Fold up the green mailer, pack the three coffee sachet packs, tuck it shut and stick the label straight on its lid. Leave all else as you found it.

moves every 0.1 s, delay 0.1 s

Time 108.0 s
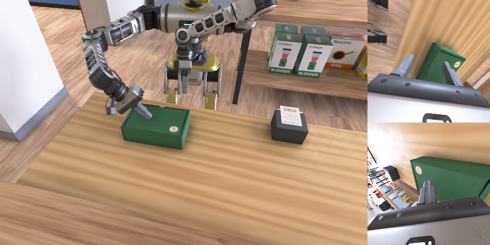C543 R466645414564577500423564500000e407604482 L499643453500595469500469405072e564559465

hold
L517499487500500500496
L534497473500500500493
L542497467499501500500
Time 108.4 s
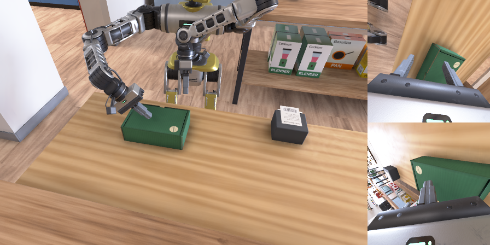C543 R466645414564577500423564500000e407604482 L506642447500595468500468405065e572560465

L542498468497501500497
L541497468495502501500e541503510
L542496467493503501497
L542497467492503500500
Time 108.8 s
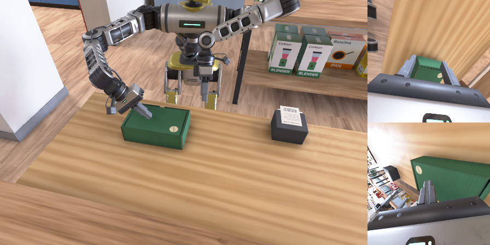C543 R466645414564577500423564500000e407604482 L522641434498593464498463407059e591562468

L542497467493503500496
L542497469493503501500e540520514
L544498473493503501497e541525517
L546500487493503500500e545529524
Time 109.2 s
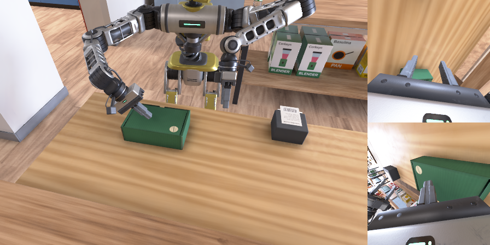C543 R466645414564577500423564500000e407604482 L543640419494588453494452412052e609570475

L548502503493502500497e547531533
L547503516492502501500e547535543
L545505524493503501497e544539552
L543505527493503500500e537542558
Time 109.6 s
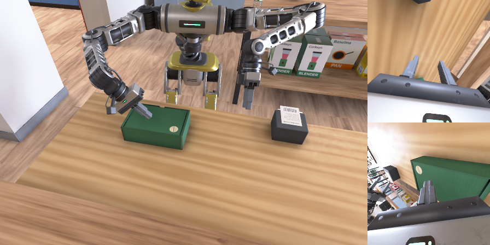C543 R466645414564577500423564500000e407604482 L561641423491583445491444418046e629586493

L543505527493502500497
L543506527494502501500
L543506527494503501496
L544505527493503501500
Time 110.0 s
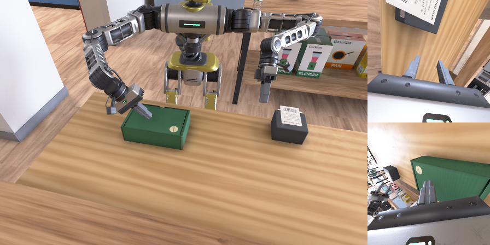C543 R466645414564577500423564500000e407604482 L580643434488577437488436424039e639605524

L544505527493502500497
L544506527494502500500
L543507527494503501497e474523563
L542510524493503501500e472518552
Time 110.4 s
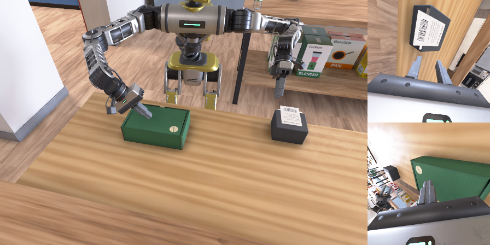C543 R466645414564577500423564500000e407604482 L600646446484570430486428432033e631619555

L539514518494502500500e477511537
L523518505497502499500e490505514
L506520493
L499514491500500500500
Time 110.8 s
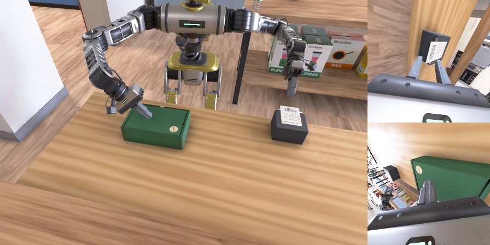C543 R466645414564577500423564500000e407604482 L612653450481564426484423438033e626622563

L499507495
hold
hold
hold
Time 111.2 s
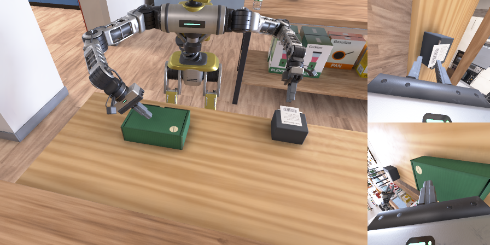C543 R466645414564577500423564500000e407604482 L612655449481564426485423438033e627622562

L497505492
L494509484
L494506485
L496501490e505502489
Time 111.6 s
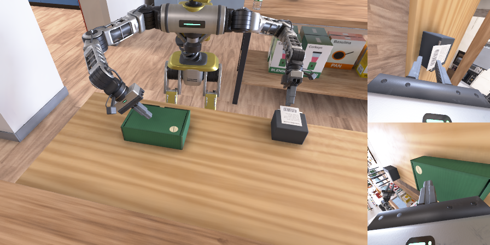C543 R466645414564577500423564500000e407604482 L610658444481564426485423438033e629621557

L498500491e504503491
L499500492
L499499495
L499499498500500500482
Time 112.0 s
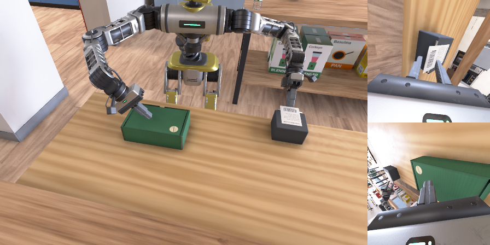C543 R466645414564577500423564500000e407604482 L609657441482564426485423438033e631622553

L499497499
L500495499500500500474
L499493498
L499495496
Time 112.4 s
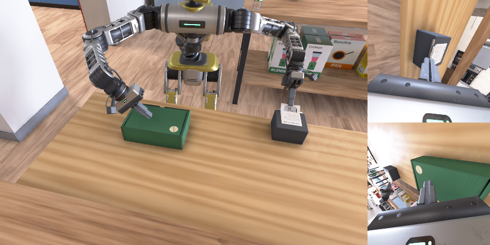C543 R466645414564577500423564500000e407604482 L609654440482563425485423438001e631621553

hold
hold
hold
L500501499
